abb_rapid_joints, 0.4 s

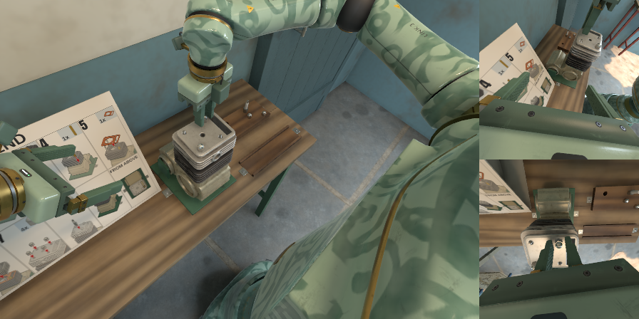R joints 101 22 -95 96 -119 103 30, 472 -63 1010, 0 0 -100, 19 -98 0, 23. L joints 46 53 -35 104 -99 80 -71, 490 185 1023, 15 -80 -58, -98 -19 1, 110. Torso joints 341. Base. Camera 177 209 1457, 30 -47 -83, -69 -71 15
T_ROB_R: MoveAbsJ [100.7,21.9,-95.4,95.6,-119.0,103.3,30.4], vmax, fine, tool0;
T_ROB_R: g_MoveTo 23.3;
T_ROB_L: MoveAbsJ [45.7,52.8,-34.6,103.7,-99.1,80.1,-70.9], vmax, fine, tool0;
T_ROB_L: g_MoveTo 109.9;
Set_torso [341.0];
Set_base [0.0,0.0,0.0];

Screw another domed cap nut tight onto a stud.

T_ROB_R: MoveAbsJ [105.1,21.3,-101.1,95.8,-112.7,97.3,-22.1], vmax, fine, tool0;
T_ROB_L: g_MoveTo 110.0;
Set_base [0.0,0.1,0.0];
